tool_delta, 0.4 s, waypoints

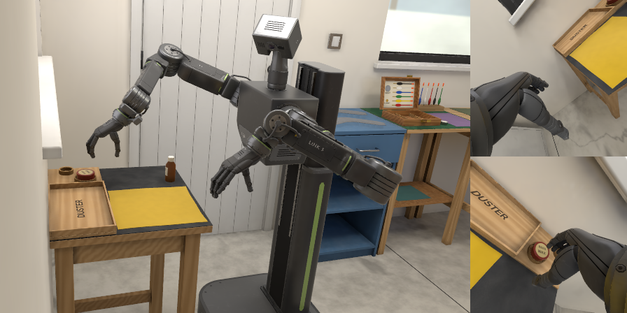R -367 542 1421, -1 100 -1, -94 -1 -35, 62, tips 13 2 105, 18 75 105, 3 77 105, -10 77 103, -22 75 92. L 37 485 1094, 0 100 0, 93 0 36, 81, tips 13 10 103, 18 -89 104, 3 -90 105, -11 -90 102, -24 -88 86. Base. Camera 642, 3 34 94, 100 -9 0

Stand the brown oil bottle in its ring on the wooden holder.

R513330471502500499490t499505500i500497500m500495500r500494500l500500500 L500500500500500500500 B500500500
